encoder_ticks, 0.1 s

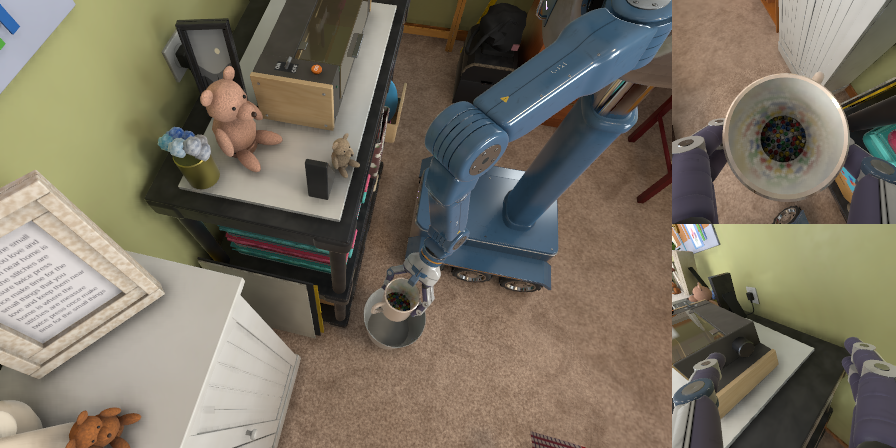R joints 144 36 102 80 -39 -48, 669 -237 1119, 68 66 -32, 68 -73 -7, 126, tips 0 -75 146, 12 74 147, -12 74 147. L joints 82 45 95 6 45 104, 327 571 645, 27 51 -82, 88 -47 0, 82, tips 0 51 146, 12 -48 146, -12 -48 146. Torso joints 759. Camera 416 863 1628, 12 -42 -90, -97 -24 -2
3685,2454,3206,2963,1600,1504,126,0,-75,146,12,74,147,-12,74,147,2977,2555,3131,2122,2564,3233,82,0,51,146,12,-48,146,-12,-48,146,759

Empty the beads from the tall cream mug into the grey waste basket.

3683,2454,3204,2962,1598,1504,126,0,-75,146,12,74,147,-12,74,147,2961,2547,3119,2107,2569,3248,67,0,17,141,12,-21,144,-12,-20,143,760
